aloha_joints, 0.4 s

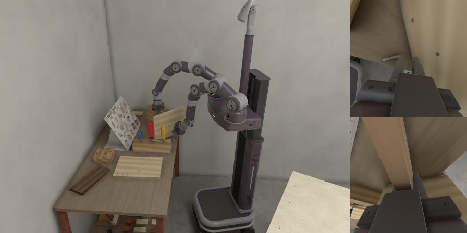R joints 26 58 17 74 4 34 30, 472 -382 885, -3 6 -100, -86 -50 0, 22. L joints -53 61 40 70 1 -34 61, 374 -222 818, 41 -53 -74, 1 -81 59, 22. Torso joints 812. Base. Camera 681 1608 1908, -15 -88 -45, -99 17 0
[-0.923, 1.073, 0.690, 1.228, 0.016, -0.593, 1.058, 0.24, 0.455, 1.012, 0.301, 1.298, 0.066, 0.586, 0.531, 0.24, 0.812, 0.000, 0.000, 0.000]

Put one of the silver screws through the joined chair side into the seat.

[-0.919, 1.092, 0.634, 1.198, 0.010, -0.415, 0.661, 0.24, 0.455, 1.007, 0.298, 1.301, 0.067, 0.593, 0.532, 0.00, 0.812, 0.000, 0.000, 0.000]
